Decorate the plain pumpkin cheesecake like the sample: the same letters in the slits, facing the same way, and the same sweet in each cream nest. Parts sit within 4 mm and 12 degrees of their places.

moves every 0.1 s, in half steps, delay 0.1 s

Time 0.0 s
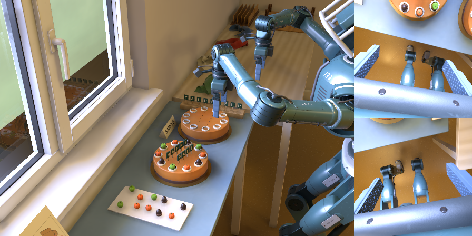C531 R586693666500600500532500595110e636650721 L538694590500600499531500595110e565655523

hold
B504501498
B515502491
B529503483
B543504476
B552505470
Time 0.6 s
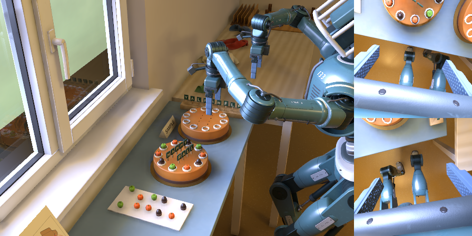C531 R581693670499600500535500594110e633650723 L529694596500600500534500594110e557655526

B557505467
B560506466
B557506467
B551505470
B541504476
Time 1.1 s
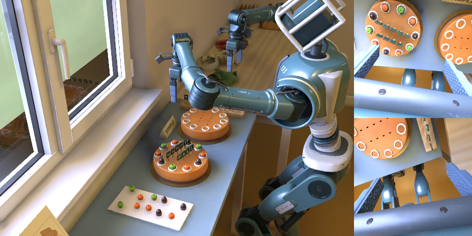C531 R560693688500600500547500588110e619650734 L500694620500600499545500589110e520655548

B528503484
B513501492
hold
hold
hold
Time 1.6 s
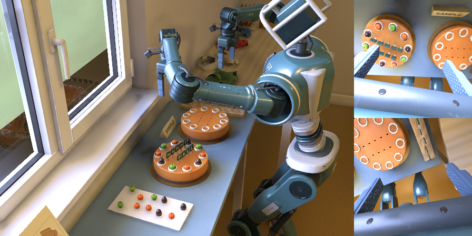C531 R554693695500600500550500586110e614650739 L491694630500600499549500587110e505655559

hold
hold
hold
R513500512 L502508484500498500460
R528500527 L505516464500496500460
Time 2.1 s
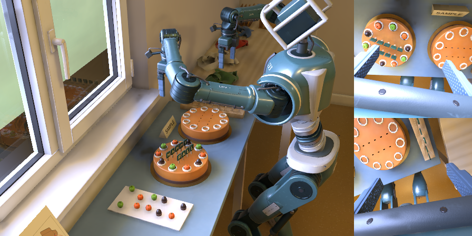C531 R555693696500600500550500587110e615650739 L491695628500600499548500587109e505655557

R549500547 L507526437500486500460
R564500563 L509534416500476500460
R574500571 L511542405500470500460
R577500573 L512544400500468500460
R574500571e594528503 L513542400500466500461
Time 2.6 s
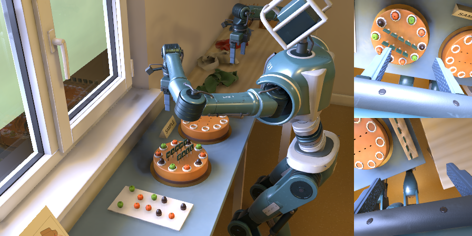C531 R570693710499600500550501586110e632656744 L494703609500600500531500595068e509660540

R570500567e589524496 L513542398499466498500
R555498551 L513544398499466498500
R535500533 L511544399500466500500
R516500517 L512544400500466500500
L512544400499466498500
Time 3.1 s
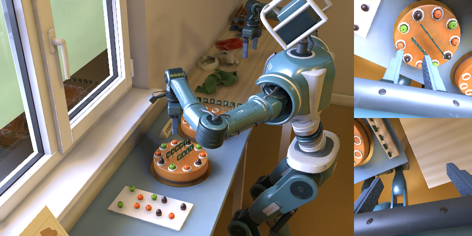C531 R584693724499600500550501587110e653662744 L497715582500600500500500600034e524669515

L512542400499466498500
R500500500 L511544399500466500500
L512544400498466501500
L512548400498466501500e586520463
L511556409500468500500e580520470
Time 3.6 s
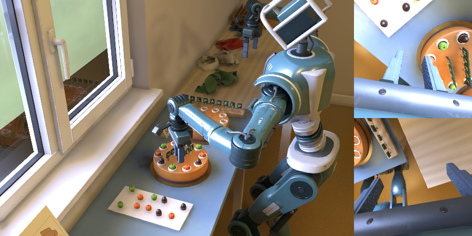C531 R585693724500600500550500586110e653663744 L501727554500600500468500595034e547675499

L508566417500466500500
L507578437498468501500
L504584457498474501500
L503570475500484500500
L501548491500492500500e498504501
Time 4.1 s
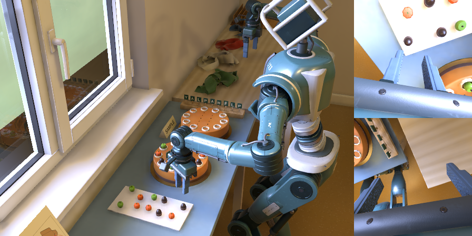C531 R585693724500600500550500586110e653663744 L503746537500600500443500582034e562677494

L499524498
hold
hold
hold
L503512497
L505528491
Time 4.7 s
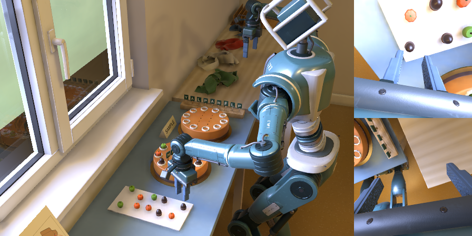C531 R585693724500600500550500586110e653663744 L503751536500600500442500581034e561678494

L505544491
L504550494
L501540497
L500528500
L500512500
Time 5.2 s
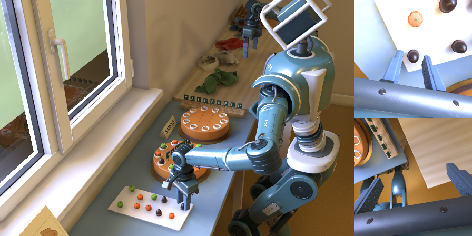C531 R585693724500600500550500586110e653663744 L504761535500600500442500581034e559677494

hold
L500500500
L500500500500500500486
hold
hold
hold
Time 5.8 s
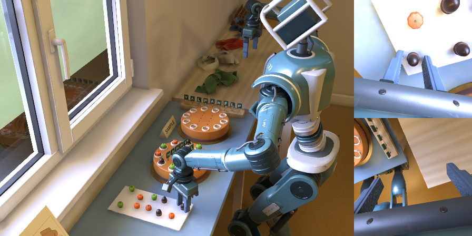C531 R585693724500600500550500586110e653663744 L504763535500600500442500581034e558677494

hold
hold
L500498500500500500497
L500482500
L501460502e521504494
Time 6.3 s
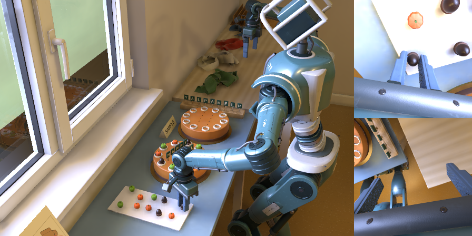C531 R585693724500600500550500586110e653663744 L504762535500600500442500581021e559677494

L499432509e522510495
L499412520
L499410541
L499418563
L500438584
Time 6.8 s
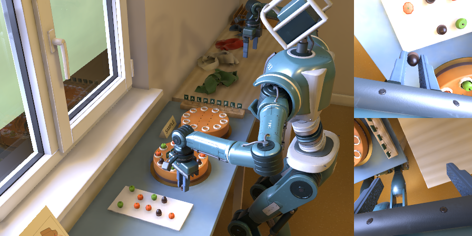C531 R585693724500600500550500586110e653662744 L504742541500600500442500581021e562678494

L499460600
L500480608
L502492611502500499500
L506498612
L509500613
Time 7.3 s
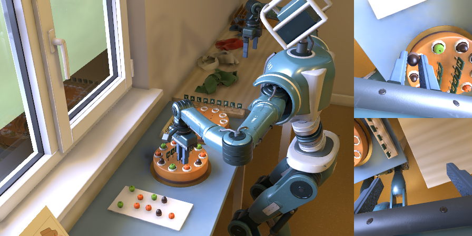C531 R585693724500600500550500586110e653662744 L504734568500600500441500581021e542675501

L509500613
L509500608e417484583
L512500610e422480590
L513498611
L514500611
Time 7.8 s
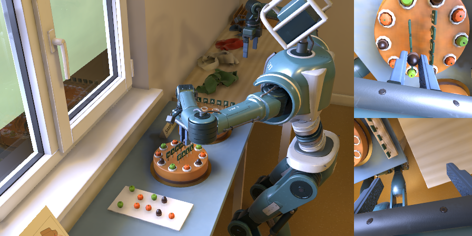C531 R585693724500600500550500586110e653662744 L507734598500600500442500581021e518671522

L518500609
L520500608
L522500608e467490610
L523500609
L524498609
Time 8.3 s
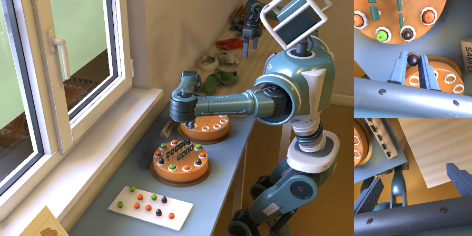C531 R585693724500600500550500586110e653662744 L511735628500600500441500581021e504669552

L526500608
L527500605
L530500606
L532500606
L532500606
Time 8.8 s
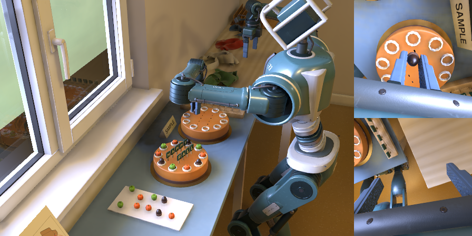C531 R585693724500600500550500586110e653663744 L519735657500600500441500581021e503669582

L534498605
L536500604
L537506602
L532524591
L528542575
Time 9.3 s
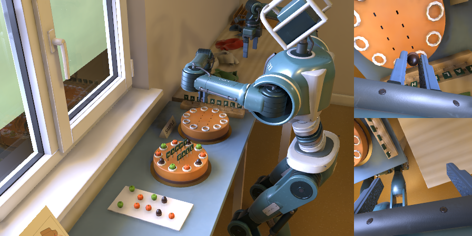C531 R585693724500600500550500586110e653663744 L528735685500600500441500581021e513672610

L515548543
L503542518
L497524503
hold
hold
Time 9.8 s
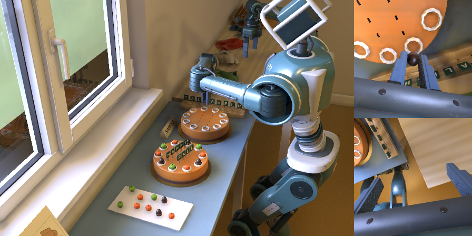C531 R585693724500600500550500586110e653663743 L531745693500600500442500581021e521678620

hold
L498500501
hold
L497504497
L493510492
L490516491
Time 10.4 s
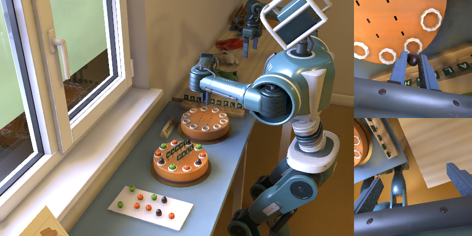C531 R585693724500600500550500586110e653663744 L531745693500600500442500581021e521678620

L494522496
L499522498
L500514500
L500506500
L500504500
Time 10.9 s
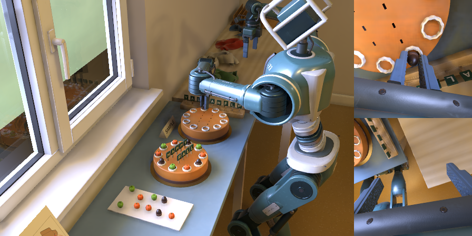C531 R585693724500600500550500586110e653663744 L530750692500600500442500581021e520681619

L500502500499500498510
hold
hold
hold
hold
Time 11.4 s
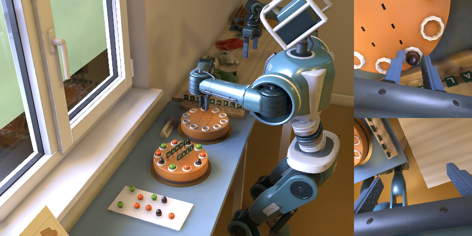C531 R585693724500600500550500586110e653663744 L530750692500600500442500581031e521681619

hold
L499482498
L496460491500500500503
L485442469
L476438445
L464450422e450462425
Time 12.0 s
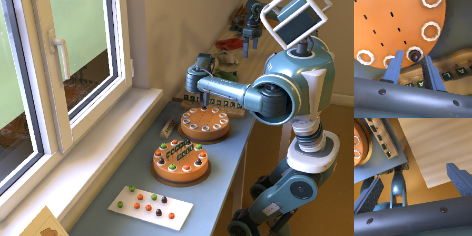C531 R585693724500600500550500586110e653663744 L528741688500600500442500581034e518677616

L458470407e450468408
L453488398
L453498398
L453498400
L452500397
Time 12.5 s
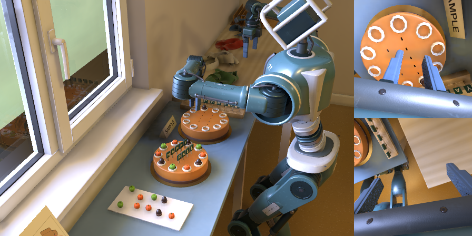C531 R585693724500600500550500586110e653663743 L515735659500600500442500581034e504670586

L452502398
L452502398
L452500397498500501500
L454500398
L454500398
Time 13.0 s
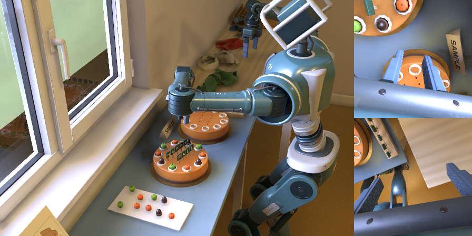C531 R585693724500600500550500586110e653663744 L503735634500600500442500581034e502670563

L453500400e522498405
L452500398e529496406
L452500398e533500416
L452500398e537504420
L453500398e539504426
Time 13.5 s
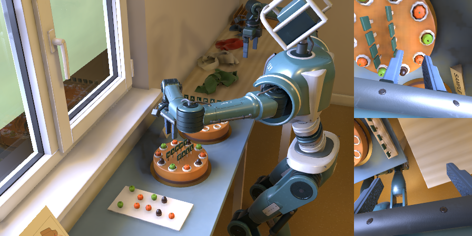C531 R585693724500600500550500586110e653663744 L491735607500600500442500581034e509670537

L454500398
L453500400
L453502400
L452500398
L452500397501500502500
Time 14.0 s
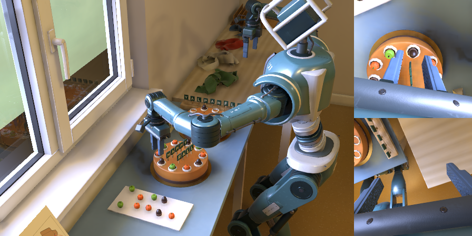C531 R585693724500600500550500586110e653663744 L477735576501600500442500581034e522672517

L453504400
L456522401
L460542412
L469566433
L478580457
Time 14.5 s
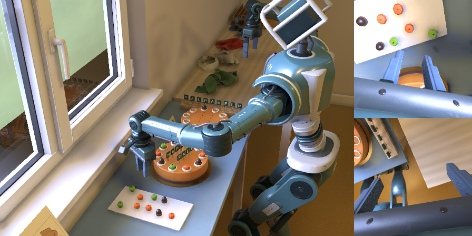C531 R585693724500600500550500586110e653663743 L467742553500600501441500581034e528674511

L489570478
L495548493
L499526498
hold
hold
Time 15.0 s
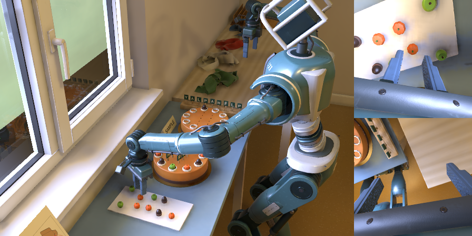C531 R585693724500600500550500586110e653663744 L465755549500600500442500581034e526677513

hold
L497518497e493498505
L496534495e489496509
L497536497e491502510
L499528498
L502516499
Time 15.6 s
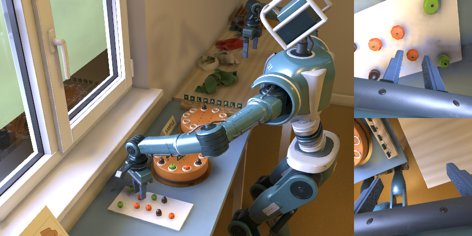C531 R585693724500600500550500586110e653663744 L465761548500600500442500581034e524677514

L500506500
hold
L500500500500500500485
hold
hold
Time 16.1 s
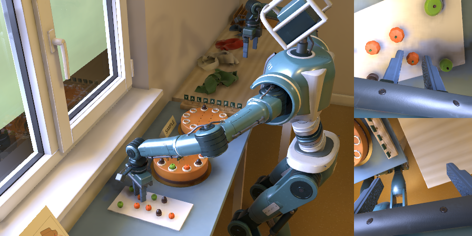C531 R585693724500600500550500586110e653662744 L465763548500600500442500581025e524677515

hold
L500496500
L500480500500500500497
L501460502
L503432507
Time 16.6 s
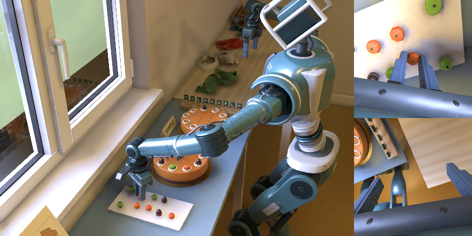C531 R585693724500600500550500586110e653662743 L465760548500600500442500581021e525676514

L507412517
L515408537
L523416557
L530440579
L536460593
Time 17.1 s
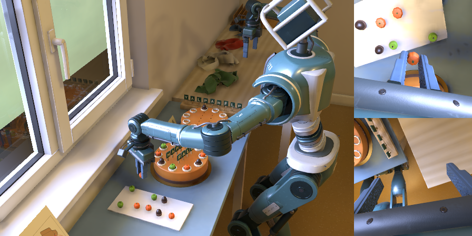C531 R585693724500600500550500586110e653662744 L468740556500600500442500581021e527674512

L539478603
L540492605e463486543
L540500605
L538500605
L537502603
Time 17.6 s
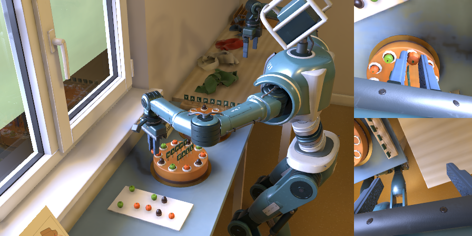C531 R585693724500600500550500586110e653662744 L478734583500600500442500581021e519671521

L539500603
L540500605
L541500606
L540500605e467490584
L539500603
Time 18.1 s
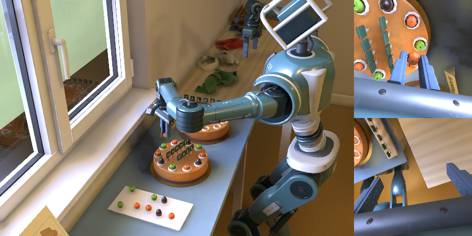C531 R585693724500600500550500586110e653663744 L489734614500600500442500581021e506670545

L540500605
L540500605
L540500605
L540500605
L538498605
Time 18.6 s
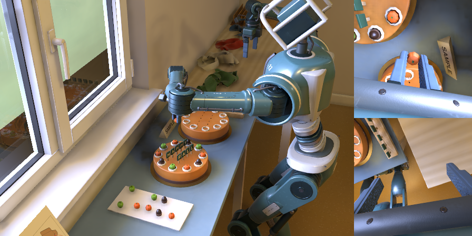C531 R585693724500600500550500586110e653663744 L499734639500600500441500581021e502669566

L537500602e511498603
L540500605e520496602
L540500605
L540502605
L538510599
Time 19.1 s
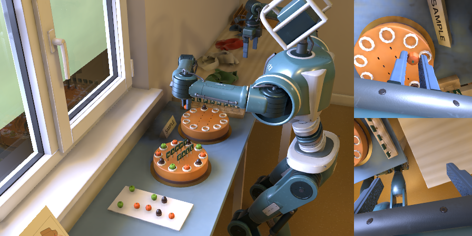C531 R585693724500600500550500586110e653663744 L509734668500600500441500581021e506670594

L532536584
L524558564
L512560536
L503546514502500499500
L499524503
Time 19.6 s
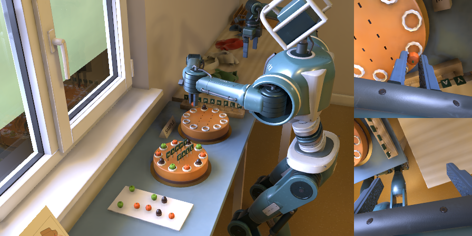C531 R585693724500600500550500586110e653663744 L517744688500600500441500581021e516677614

L498508501500500500500
hold
hold
L499508498
L499516498
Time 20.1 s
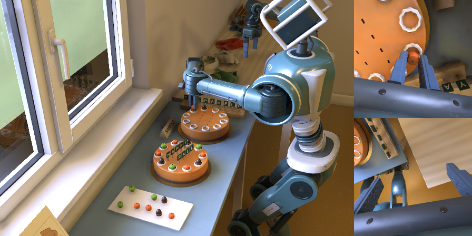C531 R585693724500600500550500586110e653663743 L517747688500600500442500581021e517679615

L499516498
L500508500
L500504500
L500502500500500500510
hold
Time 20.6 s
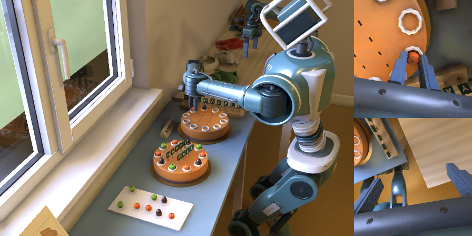C531 R585693724500600500550500586110e653663743 L517750688500600500442500581021e517680615

hold
hold
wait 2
L499482498
L496462491500500500503
L486444471
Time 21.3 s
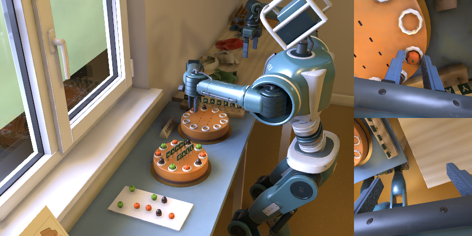C531 R585693724500600500550500586110e653663743 L517749688500600500441500581031e517679615

L475438450500498500500
L464448426500494500500
L457468410500492500500
L454486402500490500500
L453496400499490498500
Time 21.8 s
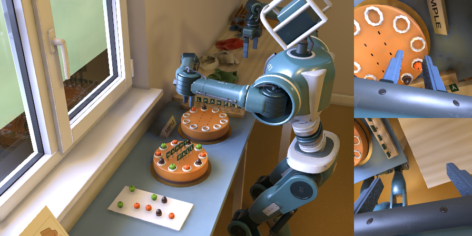C531 R585693724500600500550500586110e653663743 L509736673499600500439499579034e508671598

L451500401499490498500
L451500401498490501500
L451500401498490501500e492488406
L452500403499490498500
L452500403499490498500
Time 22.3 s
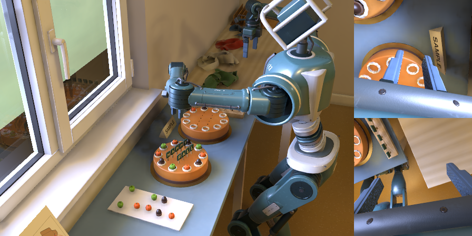C531 R585693724500600500550500586110e653663744 L497735645499600500431500573034e502669572

L453502400498490501500
L453500400498490501500
L451500401500490500500
L452500403500492500500
L452500403500492500500
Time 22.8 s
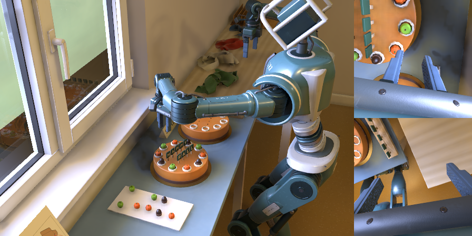C531 R585693724500600500550500586110e653663744 L484735619500600500425500566034e505670548

L452500403500490500500
L453500400498490501500e528498441
L453500400498490501500e530496445
L452500403500490500500
L452502403500490500500
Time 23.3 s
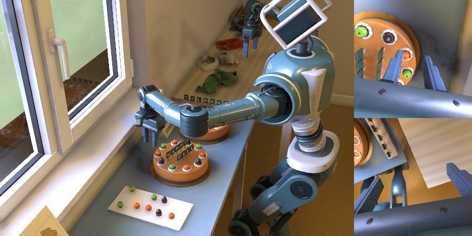C531 R585693724500600500550500586110e653662744 L471735592500600500419500559034e512671530

L452508403498490501500
L455524406498490501500
L459542415500490500500
L467564434500492500500
L479578459500494500500
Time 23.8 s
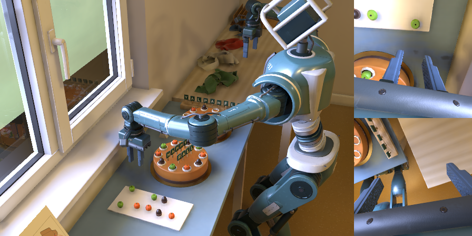C531 R585693724500600500550500586110e653662743 L458742564500600500414500551034e518674522

L490570480
L495550493
L500524500
L500508500
L500500500
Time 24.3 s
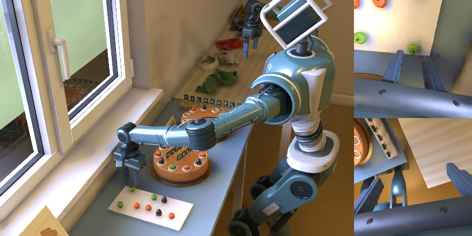C531 R585693724500600500550500586110e653662743 L456755561500600500413500549034e517678523

hold
hold
hold
L499518496
L497534493e491504510
L498538494
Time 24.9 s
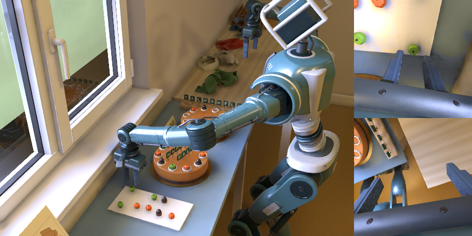C531 R585693724500600500550500586110e653662744 L456756560500600500413500549034e517678524

L498526501
L500516500
hold
hold
L500500500500500500485
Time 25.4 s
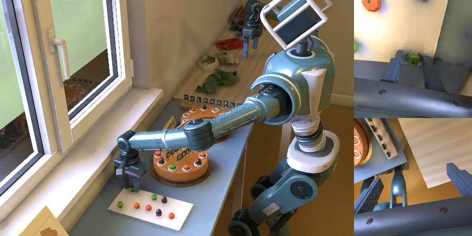C531 R585693724500600500550500586110e653662744 L456763560500600500413500549034e516679525

hold
hold
hold
L500496500
L500480500
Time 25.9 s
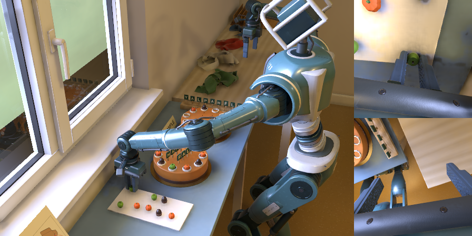C531 R585693724500600500550500586110e653662744 L456763560500600500413500549021e516679525

L501458502500498500497
L503430507
L509410518
L518406538
L528416560
